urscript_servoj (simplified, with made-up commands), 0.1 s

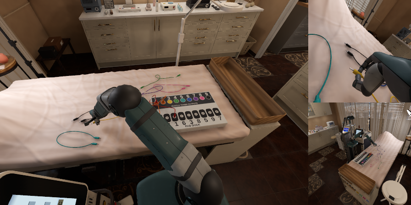R joints -38 55 87 0 15, 577 426 38, -7 15 -99, 90 43 0, 0, tips 19 34 106, 19 54 108, 6 45 64. Torso joints 620. Base. Head -12 49. Camera 16 157 798, 64 -14 -75, -21 -98 0
servoj([-0.6547, 0.9584, 1.5190, -0.0036, 0.2692])
rq_move(255)
set_thumb([0.019, 0.034, 0.106])
set_index([0.019, 0.054, 0.108])
set_middle([0.006, 0.045, 0.064])
set_torso([0.620])
set_base([0.000, 0.000, 0.0000])
set_head([-0.2141, 0.8543])

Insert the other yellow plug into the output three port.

servoj([-0.6417, 0.8504, 1.5654, 0.0667, 0.2250])
set_thumb([0.020, 0.055, 0.093])
set_index([0.025, 0.030, 0.089])
set_middle([0.006, 0.045, 0.063])
set_base([0.000, 0.000, -0.0003])
